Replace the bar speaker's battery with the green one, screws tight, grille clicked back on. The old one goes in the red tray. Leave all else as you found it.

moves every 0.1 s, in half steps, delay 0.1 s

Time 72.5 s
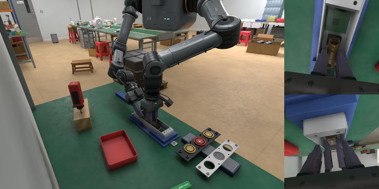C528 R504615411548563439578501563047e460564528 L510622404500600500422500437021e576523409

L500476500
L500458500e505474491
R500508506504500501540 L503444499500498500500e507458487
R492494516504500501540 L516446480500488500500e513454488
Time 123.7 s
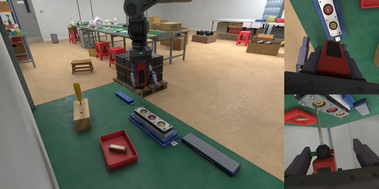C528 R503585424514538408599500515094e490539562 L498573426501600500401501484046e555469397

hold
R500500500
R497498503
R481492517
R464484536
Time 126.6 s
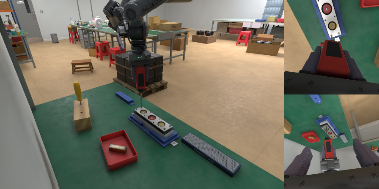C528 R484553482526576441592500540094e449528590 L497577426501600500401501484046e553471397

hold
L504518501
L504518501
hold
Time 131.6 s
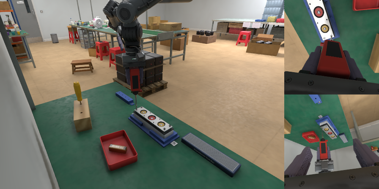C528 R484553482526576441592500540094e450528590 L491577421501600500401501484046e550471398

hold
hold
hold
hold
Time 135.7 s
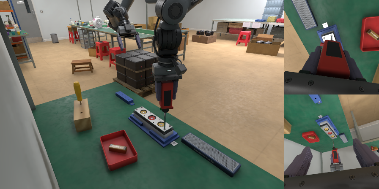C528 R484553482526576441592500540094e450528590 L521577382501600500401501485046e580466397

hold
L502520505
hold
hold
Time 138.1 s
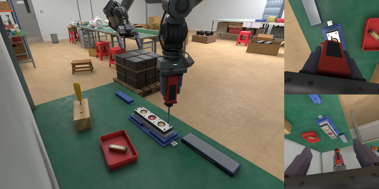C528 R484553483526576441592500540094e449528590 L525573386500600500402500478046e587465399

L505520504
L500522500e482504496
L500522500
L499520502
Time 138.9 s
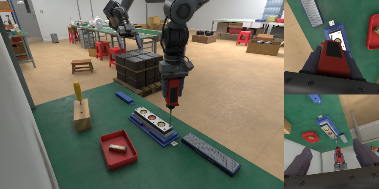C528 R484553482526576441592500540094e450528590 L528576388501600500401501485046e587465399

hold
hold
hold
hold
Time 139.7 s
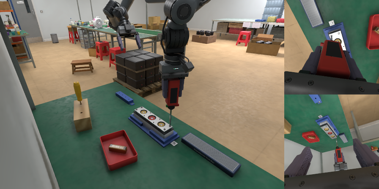C528 R484553482526576441592500540094e450528590 L528577387500600500401500485046e587465399

hold
hold
L501520503499500502500
hold
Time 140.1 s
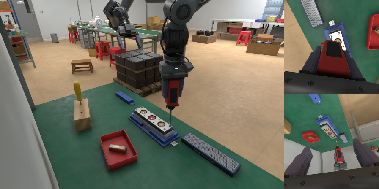C528 R484553482526576441592500540094e450528590 L528577387501600500401501485046e586465399

hold
hold
hold
hold
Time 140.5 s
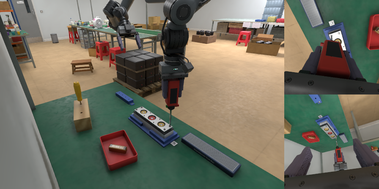C528 R484553482526576441592500540094e450528590 L527577387501600501401501485046e586465399

hold
hold
L503518503
hold
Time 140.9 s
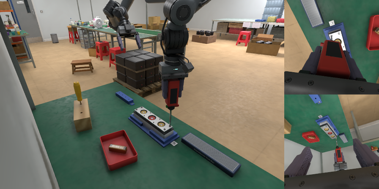C528 R484553482526576441592500540094e450528590 L527577387501600500401501484046e586465399

hold
hold
hold
L501508504499488502500
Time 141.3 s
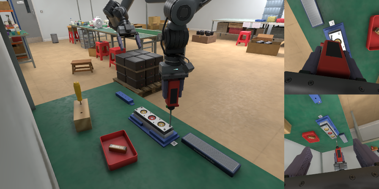C528 R484553482526576441592500540094e450528590 L528577387500600500401501484046e586465399

L501498504499474502500
L501486503500474500500
L497474501500482500500
L482464498500490500500
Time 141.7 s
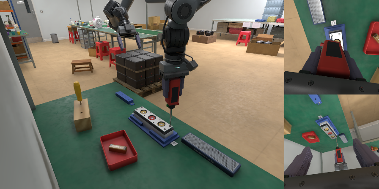C528 R484553483526576441592500540094e450528590 L528576388500600500405500468046e588465399

L467462499
L437476499500498500500
L411492498500498500500
L401502498500496500500e405506485
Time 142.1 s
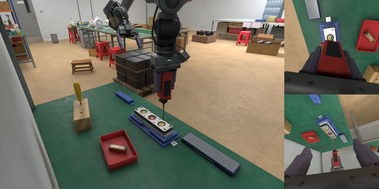C528 R485553483526576441592500540094e450528590 L517570388500600500406500465046e583464398

L401502498e403506491
L403500497499496502500e408506497
L404500500
L403500499500496500500
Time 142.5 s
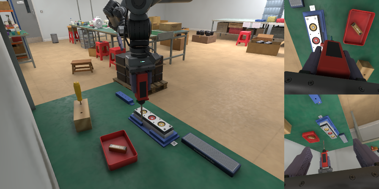C528 R484553483526576441592500540094e450528590 L496571388500600500407500462046e562466396

L403500499
L403500499498498499500
L403500497497496501500
L403500497499496502500
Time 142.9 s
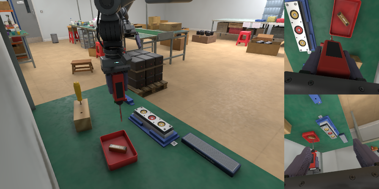C528 R484553483526576441592500540094e449528590 L474571388500600500408500460046e541468400

L405500498500496500500
L413500499
L430500498
L463500497499498502500
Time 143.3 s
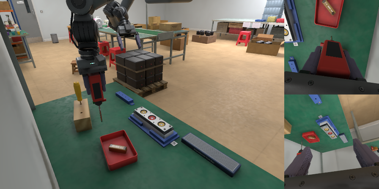C528 R484553483526576441592500540094e449528590 L454571388500600500409500458046e519472410

L491498497
hold
hold
hold
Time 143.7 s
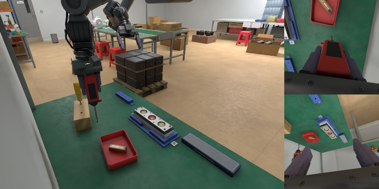C528 R484553483526576441592500540094e449528590 L451571388500600500410500457046e514473414

hold
B501496497
B502483489
B503468480
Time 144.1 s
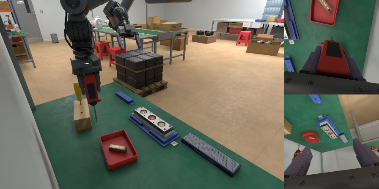C528 R484553483525576440592500539094e449528590 L450571389500600500409500458046e513473415

B504459475
B505460475
B504470481
B502486491
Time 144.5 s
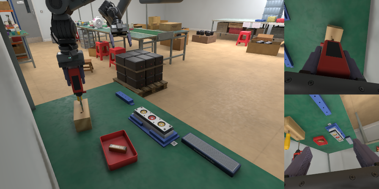C528 R468553502521576439595500532094e443528609 L427572410499600500406500465046e494473429

hold
hold
hold
hold
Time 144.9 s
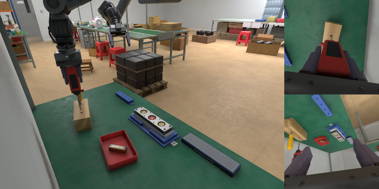C528 R467553503521576439595500532094e442528613 L426571411500600500406500465046e490473433

hold
hold
L500506500
L499516502
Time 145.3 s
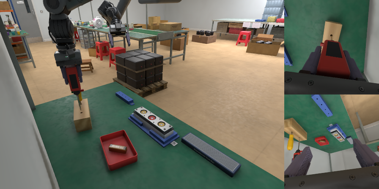C528 R467553503520576439595500532094e442528613 L426572412499600500406499465046e491473432

L499522502
L498522499
L498530499
L499540502
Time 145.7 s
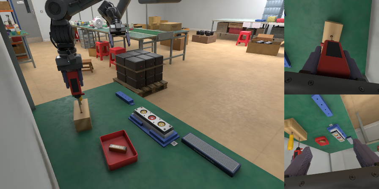C528 R467553503520576439595500532094e442528613 L426576412500600500406500465046e489476435

L500548500
L500552500
L498544499
L498532499500500500528
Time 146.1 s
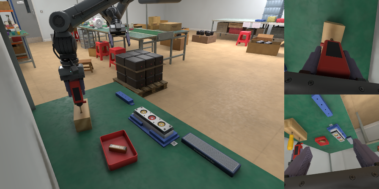C528 R467553503520576439595500532094e442528613 L426588412500600500406500465046e485484442

L498514499
hold
hold
hold
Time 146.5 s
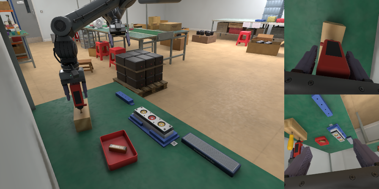C528 R467553503520576439595500532094e442528613 L425591412500600500406500465070e482488449

hold
hold
hold
hold
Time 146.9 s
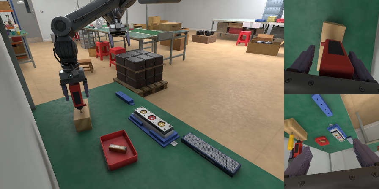C528 R467553503520576439595500532094e442528613 L426591412500600500406500465074e482488448

hold
L502468501
L500432500
L498402493
L507402498500500500504e543430435
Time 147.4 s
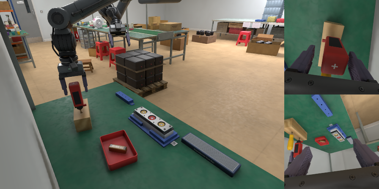C528 R467553503520576439595500532094e442528613 L426581412500600500406499465074e486482440

L543432488500498500500
L582470474501496498500
L601498468501494498500
L599508467502494501500
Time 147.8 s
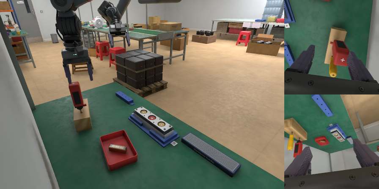C528 R467553503520576439595500532094e442528613 L435569409500600499407499464074e501471424

L599518467502494501500
L599526466500492500500
L599534467501492498500
L594536468502494501500
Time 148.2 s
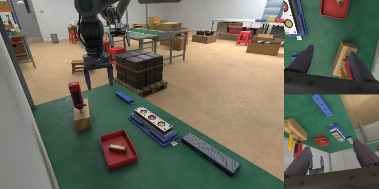C528 R467553503520576439595500532094e442528613 L459573400500600499409499458078e522472414

L594536468502494501500
L596536469500494500500
L594536468500494500500
L595536466500492500500
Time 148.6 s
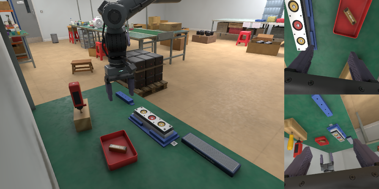C528 R467553503520576439595500532094e442528613 L478580394499600500411500454078e539473411

L595534466500492500500
L596534469500494500500e555494501
L596536469500494500500
L595536466500494500500
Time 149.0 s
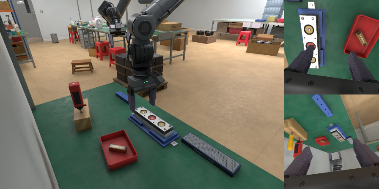C528 R467553503520576439595500531094e442528613 L502589385500600500414500449078e553473410

L595536466500494500500
L594534468500492500500
L594534468500492500500
L597536467500494500500
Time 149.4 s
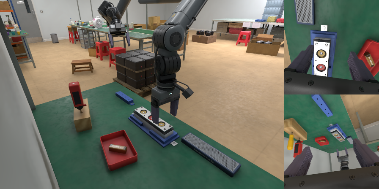C528 R467553503520576439595500532094e442528613 L523597377500600500417500445078e562474412

L594536468500494500500
L594534468498494499500
L595534466498492499500
L594534468500492500500
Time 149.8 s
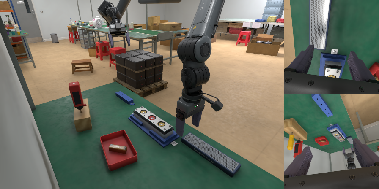C528 R467553503520576439595500532094e442528613 L544605370500600500420500441078e566477413

L587532472500494500500
L573528475500496500500
L541516485
L512504496
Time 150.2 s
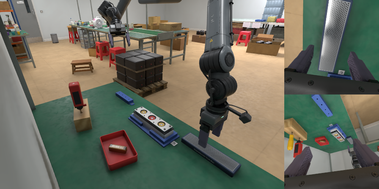C528 R467553503520576439595500532094e442528613 L562612364500600501422500437078e566484415

hold
hold
L498524499498500499496
L498548499
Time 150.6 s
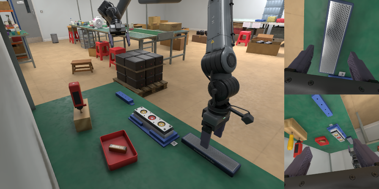C528 R467553503520576439595500532094e442528613 L562612363500600500422500437078e566485416

L497556503
L498550499
L499544497
L500538500
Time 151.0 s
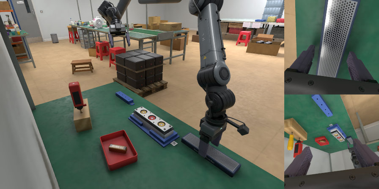C528 R467553503520576439595500531094e442528613 L562624363500600500422500437074e558499420

L500522500
hold
hold
L501500498500500500460
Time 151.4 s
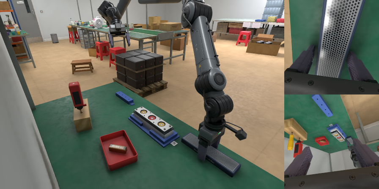C528 R467553503520576439595500532094e442528613 L562628363500600500422500437074e553510427

L499502502500500500460
L499500502500500500460
L501498498
hold
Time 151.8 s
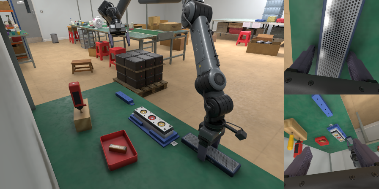C528 R467553503520576439595500532094e442528613 L562628363500600500422500437072e553510427

L500502500500500500460
L500502500500500500490
L500500500500500500490
L499500502500500500490
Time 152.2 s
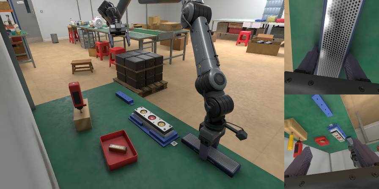C528 R467553503520576439595500532094e442528613 L562628363500600500422500437057e553511428

hold
hold
hold
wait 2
L501488496498500499500e499492496
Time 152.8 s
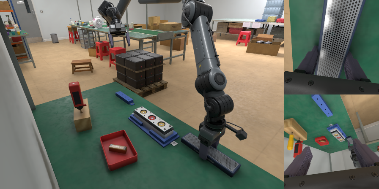C528 R467553503520576439595500532094e442528613 L562628363500600500422500437057e553510427

L504478499500500500500e508474484
L501470503e527458473
L499468502
L497456501
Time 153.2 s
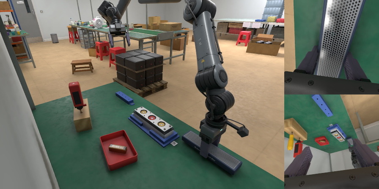C528 R467553503520576439595500532094e442528613 L562624363500600499422500437057e556504424

L497436501
L486430510
L459446532
L434472553
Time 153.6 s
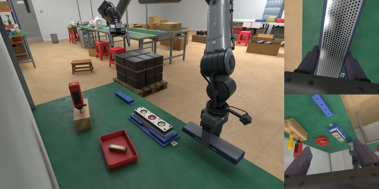C528 R467553503520576439595500532094e442528613 L562613363500600499422500437057e569487417

L423490562
L418498562
L418502562
L418502562502502501500
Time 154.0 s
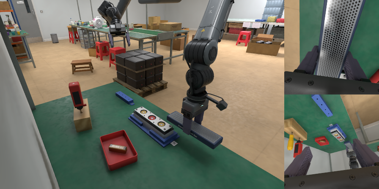C528 R467553503520576439595500531094e442528613 L547607375500600499422500437057e573480416

L418500562
L419500560
L418500562
L421500561
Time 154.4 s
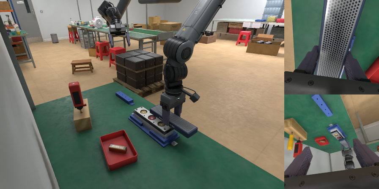C528 R467553503520576439595500532094e442528613 L527607390500600500422500438057e570482416

L426502558
L440510544e467518499
L465522526e470522502
L486524510
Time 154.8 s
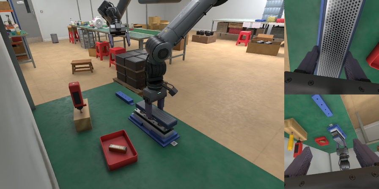C528 R467553503520576439595500531094e442528613 L513608402500600500422500438057e564487416

L499516504
L500504500
hold
hold
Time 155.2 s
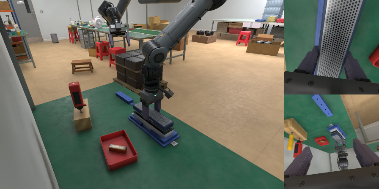C528 R467553503520576439595500532094e442528613 L509612404500600500422500438057e561490417

hold
L500498500500500494500
L498498499500500487500
L496500499502500488500
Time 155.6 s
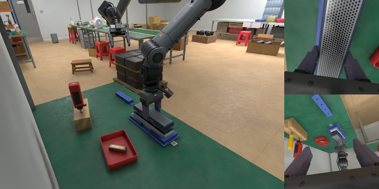C528 R467553503520576439595500532094e442528613 L510612404503600500422503438057e560490417

L498504499503500491500
L504504499
L504504501
L504506499497500503500
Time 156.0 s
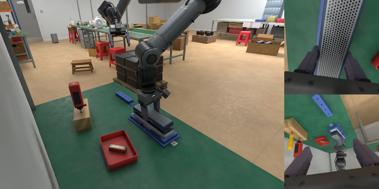C528 R467553503520576439595500532094e442528613 L509612404509600502422508438057e556493417

L503506499493500508500
L500508500495500509500
L500510500497500508500
L498508499500500506500
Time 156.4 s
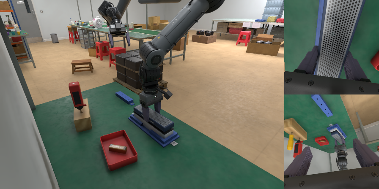C528 R467553503520576439595500532094e442528613 L510614404504600498422502438057e559492417

L500504500502500505500
hold
hold
hold
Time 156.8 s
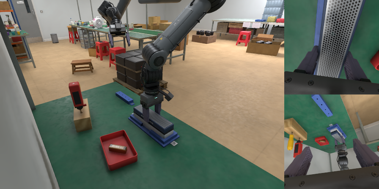C528 R467553503520576439595500532094e442528613 L510615404501600499422500438057e560492417

L500508500
L500518500
L500522500
L500528500
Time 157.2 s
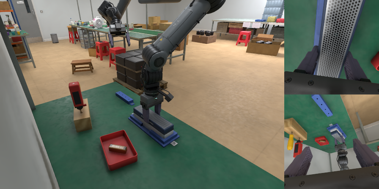C528 R467553503520576439595500532094e442528613 L510616404500600500422500438057e560493418

L500530500
L500526500
L500514500
L499504502
